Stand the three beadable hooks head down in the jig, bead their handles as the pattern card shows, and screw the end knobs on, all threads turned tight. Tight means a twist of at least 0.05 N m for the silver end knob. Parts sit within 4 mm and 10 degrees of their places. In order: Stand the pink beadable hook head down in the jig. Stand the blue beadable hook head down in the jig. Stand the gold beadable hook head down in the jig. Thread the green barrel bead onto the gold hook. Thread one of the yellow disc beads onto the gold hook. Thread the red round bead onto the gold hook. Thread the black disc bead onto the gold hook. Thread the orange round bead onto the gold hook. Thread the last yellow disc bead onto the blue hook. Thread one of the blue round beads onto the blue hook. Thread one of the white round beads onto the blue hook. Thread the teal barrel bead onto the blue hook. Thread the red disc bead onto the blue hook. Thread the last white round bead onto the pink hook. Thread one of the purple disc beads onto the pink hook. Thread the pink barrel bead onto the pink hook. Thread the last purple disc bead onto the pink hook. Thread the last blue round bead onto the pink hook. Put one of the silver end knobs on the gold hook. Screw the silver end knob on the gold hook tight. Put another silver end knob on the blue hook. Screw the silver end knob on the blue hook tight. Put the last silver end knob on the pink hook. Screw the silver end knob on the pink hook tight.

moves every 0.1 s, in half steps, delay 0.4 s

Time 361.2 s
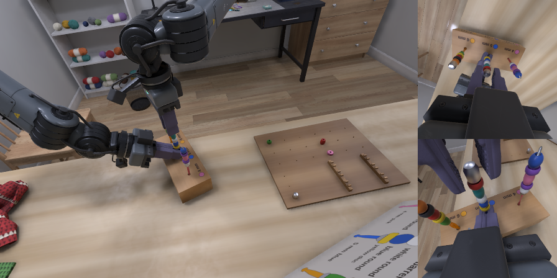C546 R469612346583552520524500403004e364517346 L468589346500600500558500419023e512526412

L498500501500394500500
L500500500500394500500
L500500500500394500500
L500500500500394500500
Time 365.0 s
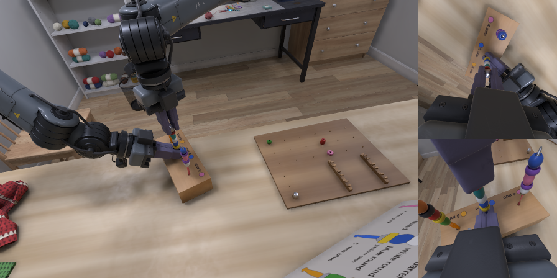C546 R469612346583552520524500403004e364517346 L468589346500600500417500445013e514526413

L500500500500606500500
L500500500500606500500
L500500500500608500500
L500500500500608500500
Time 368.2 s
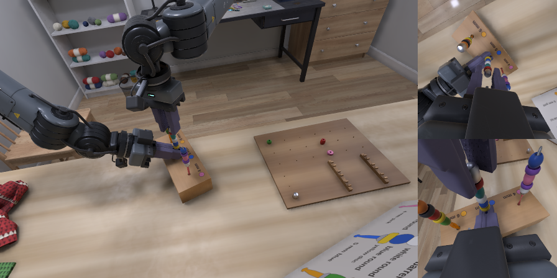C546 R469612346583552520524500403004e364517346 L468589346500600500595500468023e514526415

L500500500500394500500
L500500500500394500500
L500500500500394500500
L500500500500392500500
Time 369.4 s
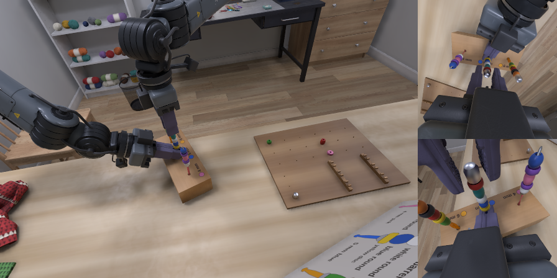C546 R469612346583552520524500403004e364517346 L468589346499600500446500584023e518525420

L500500500501394502500
L500500500500394500500
L502500503502394499500
L502500499500392500500
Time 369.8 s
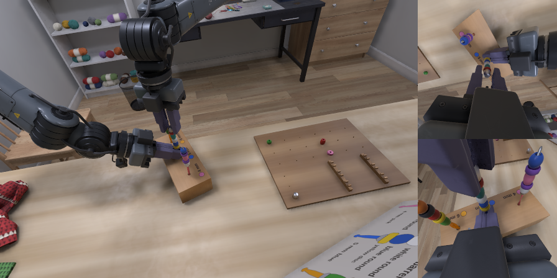C546 R469612346583552520524500403004e364517346 L468589346500600500401500517023e518525418

L500500500500400500500
L498500501500440500500
hold
L498500501500498500500
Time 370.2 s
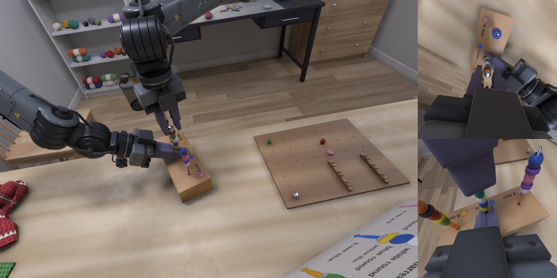C546 R469612346583552520524500403004e364517346 L468589346500600500421500439023e515526414

L500500500500500500477
hold
hold
hold
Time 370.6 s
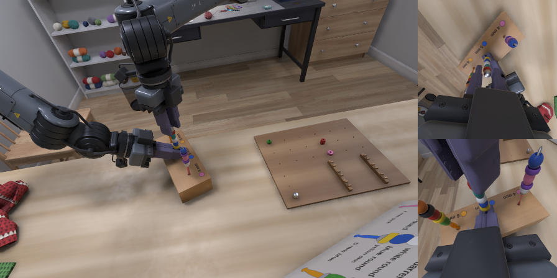C546 R469612346583552520524500403004e364517346 L468589346500600499449499414023e513526412

hold
hold
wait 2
L500500500500546500500
L500500500502592499500
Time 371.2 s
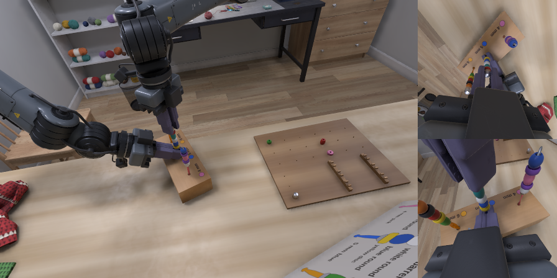C546 R469612346583552520524500403004e364517346 L468589346500600499449499414013e513526412

L500500500500606500500
L500500500500608500500
L500500500499608498500
L500500500499606498500
L500500500500606500500
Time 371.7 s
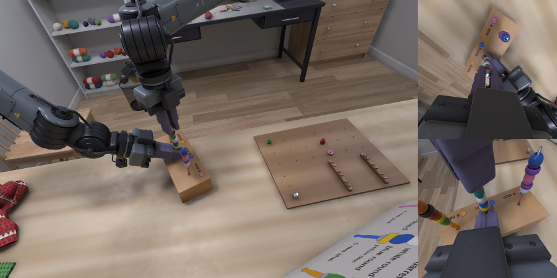C546 R469612346583552520524500403004e364517346 L468589346500600500423500436013e515526413

L500500500500606500500
L500500500500606500500
L500500500500608500500
L500500500498606501500
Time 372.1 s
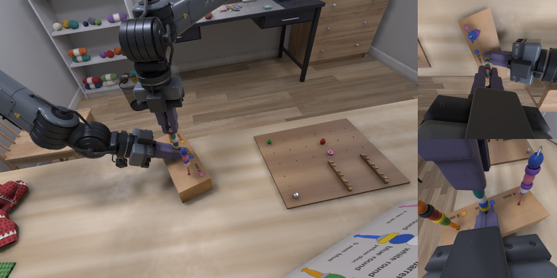C546 R469612346583552520524500403004e364517346 L468589346500600500401500514013e518525417

L500500500497606500500
L500500500499606498500
L500500500500606500500
L500500500500606500500
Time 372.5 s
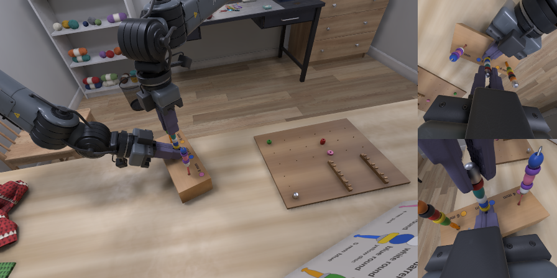C546 R469612346583552520524500403004e364517346 L468589346500600501443500582013e518525420

L500500500500608500500
L500500500500608500500
L500500500498606501500
L500500500498606501500
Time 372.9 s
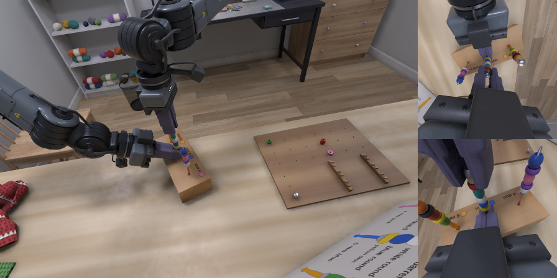C546 R469612346583552520524500403004e364517346 L468589346500600500521500598013e518525420

L500500500500606500500e495502491
L499500498500606500500
L500500500500608500500
L500500500500608500500
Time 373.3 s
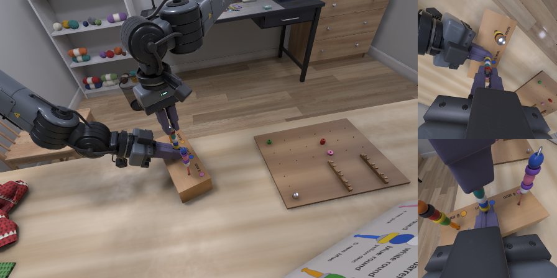C546 R469612346583552520524500403004e364517346 L468589346500600500587500550013e516525419

L500500500500606500500
L500500500500606500500
L500500500500598500510e492502481
L500500500500560500509
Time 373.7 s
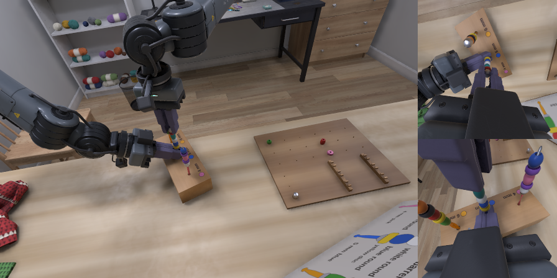C546 R469612346583552520524500403004e364517346 L468589346500600500595500470013e514526416

L500500500500520500500
hold
L498500501500492500500
L498500501501454502500
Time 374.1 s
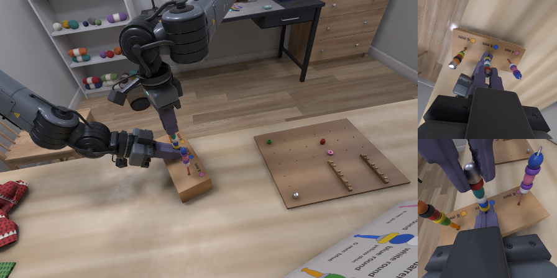C546 R469612346583552520524500403004e364517346 L468589346500600500545500411013e512526411

L500500500501412502500
L500500500500394500500
L500500500500394500500
L500500500500394500500
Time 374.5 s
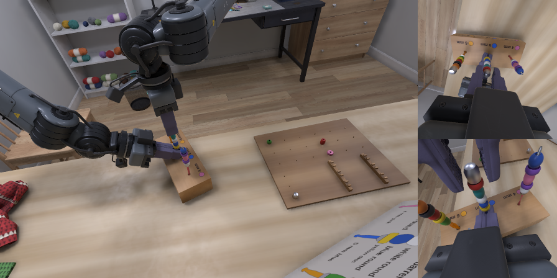C546 R469612346583552520524500403004e364517346 L468589346500600500539500408022e512526410

L502500499500394500500
L501500502500394500500
L501500502499392498500
L500500500499394498500
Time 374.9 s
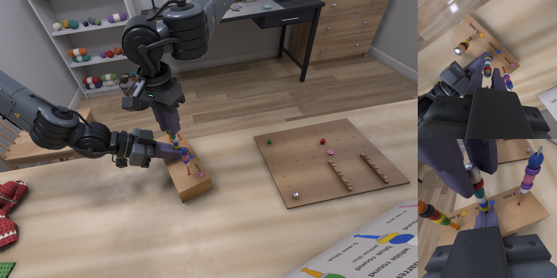C546 R469612346583552520524500403004e364517346 L468589346500600500591500458022e513526415

L499500498498394501500
L500500500498392501500
L501500502500394500500
L500500500500394500500
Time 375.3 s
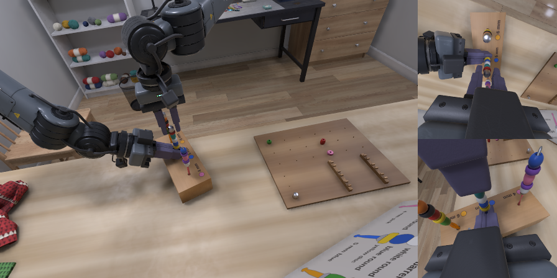C546 R469612346583552520524500403004e364517346 L468589346500600500592500538022e516525419

L500500500500394500500
L500500500500392500500
L500500500500392500500
L500500500500394500500
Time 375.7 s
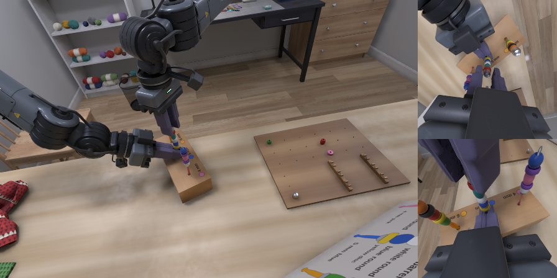C546 R469612346583552520524500403004e364517346 L468589346500600500535500594022e518525420

L500500500501394502500
L500500500501394502500
L500500500500394500500e492504481
L500500500500394500500
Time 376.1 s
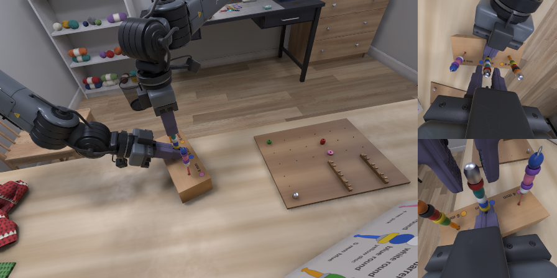C546 R469612346583552520524500403004e364517346 L468589346500600500454500589022e519525420

L498500501500392500500
L500500500502392499500
L500500500502394499500
L500500500500394500500
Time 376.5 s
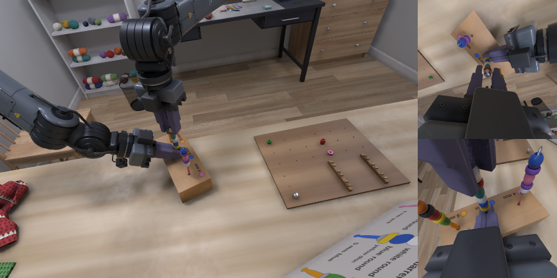C546 R469612346583552520524500403004e364517346 L468589346500600500404500527022e517525418

L500500500500402500500
L500500500500440500500
L500500500500480500500
hold
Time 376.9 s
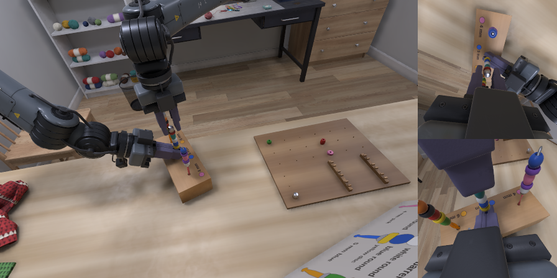C546 R469612346583552520524500403004e364517346 L468589346500600500415500447022e515526414

L500500500500502500478
hold
hold
hold
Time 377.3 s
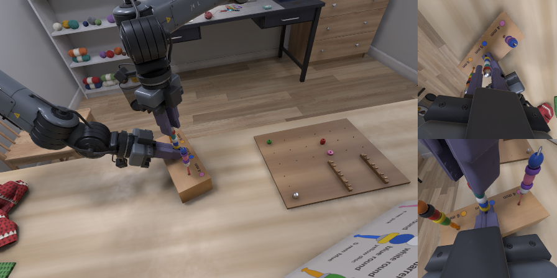C546 R469612346583552520524500403004e364517346 L468589346500600500449500414022e512526412

hold
hold
hold
hold
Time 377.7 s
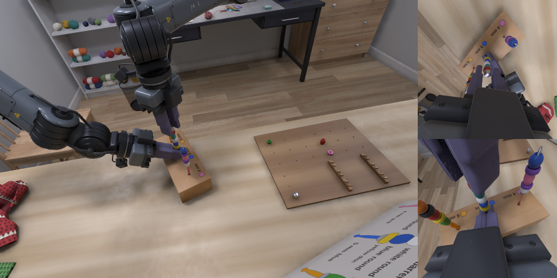C546 R469612346583552520524500403004e364517346 L468589346500600500449500414021e512526412

L500500500500544500500
L500500500500590500500
L500500500500606500500
L500500500500608500500
L500500500499608498500
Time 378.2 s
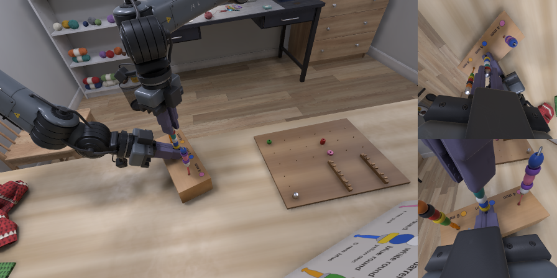C546 R469612346583552520524500403004e364517346 L468589346500600500445500417013e512526412

L500500500499608498500
L500500500500606500500
L500500500500606500500
L500500500498606501500
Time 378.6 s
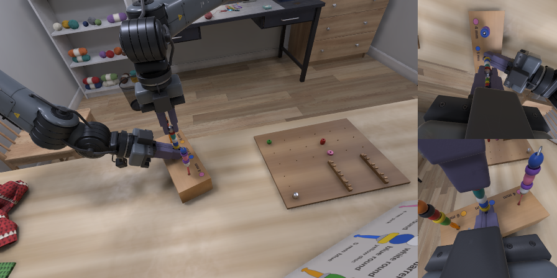C546 R469612346583552520524500403004e364517346 L468589346500600500401500483013e516526415

L500500500498606501500
L500500500499608498500
L500500500499608498500
L500500500500606500500
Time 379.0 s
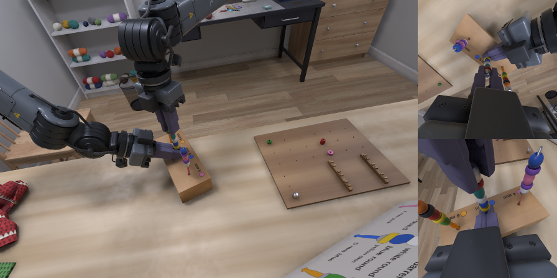C546 R469612346583552520524500403004e364517346 L468589346500600500421500561013e518525418

L500500500500606500500
L500500500500606500500
L500500500498606501500
L500500500498606501500
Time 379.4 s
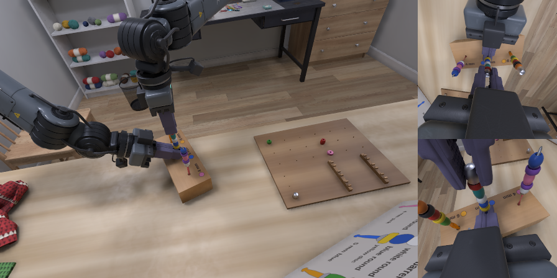C546 R469612346583552520524500403004e364517346 L468589346500600500491500600013e519525420

L500500500500608500500
L499500498500608500500
L500500500500606500500
L500500500498606501500
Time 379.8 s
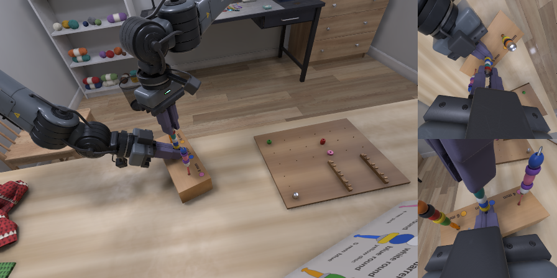C546 R469612346583552520524500403004e364517346 L468589346500600500567500574013e517525420

L500500500498606501500
L500500500500606500500e493502485
L500500500500608500500
L498500501500606500500
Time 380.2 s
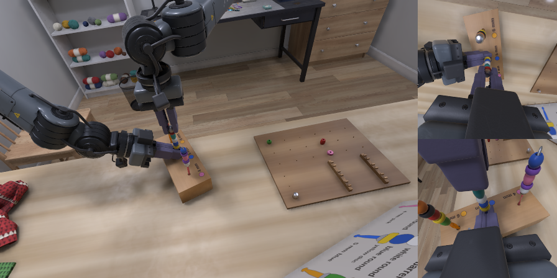C546 R469612346583552520524500403004e364517346 L468589346500600500600500501013e515526417

L500500500500598500510
L500500500500562500509e494502489
hold
hold
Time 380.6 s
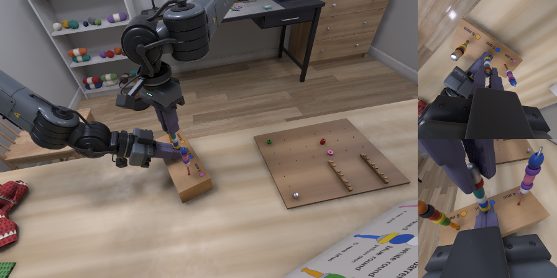C546 R469612346583552520524500403004e364517346 L468589346500600500568500427013e514526413

hold
hold
L500500500500492500500
L500500500500454500500
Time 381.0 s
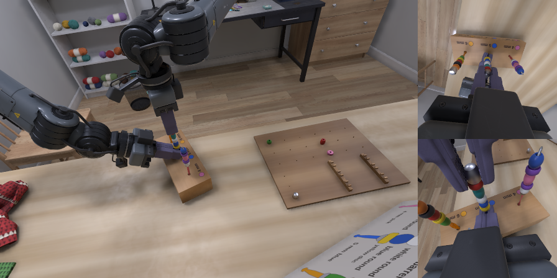C546 R469612346583552520524500403004e364517346 L468589346500600500537500407014e512526410

L500500500500414500500
L500500500500396500500
L500500500500392500500
L501500502500394500500
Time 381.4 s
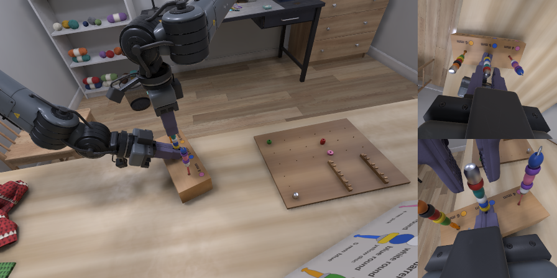C546 R469612346583552520524500403004e364517346 L468589345500600500544500410022e512526410

L500500500498394501500
L500500500498394501500
L500500500500394500500
L500500500500394500500
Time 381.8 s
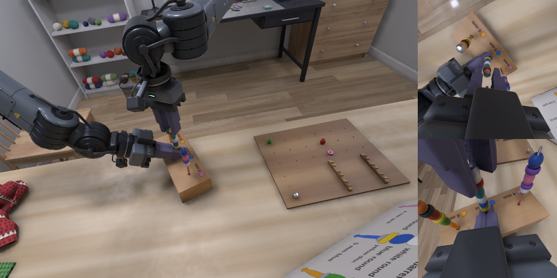C546 R469612346583552520524500403004e364517346 L468589346500600500595500468022e514526415

L500500500500394500500
L500500500500392500500
L500500500500392500500
L500500500500394500500
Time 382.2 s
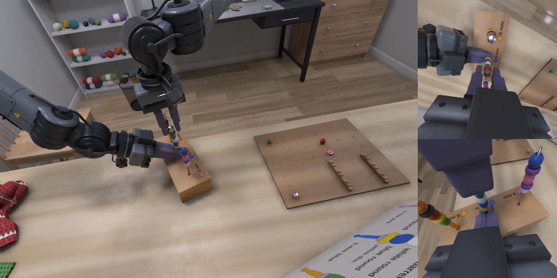C546 R469612346583552520524500403004e364517346 L468590346500600500588500547022e516525419

L500500500500394500500
L500500500500394500500
L500500500500394500500
L500500500500394500500
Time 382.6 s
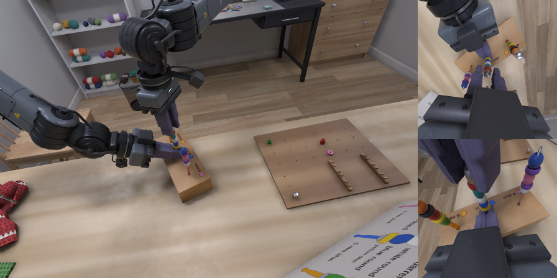C546 R469612346583552520524500403004e364517346 L468590346500600500524500597022e518525420

L500500500500394500500
L500500500500394500500
L500500500500392500500
L500500500500392500500e489504480
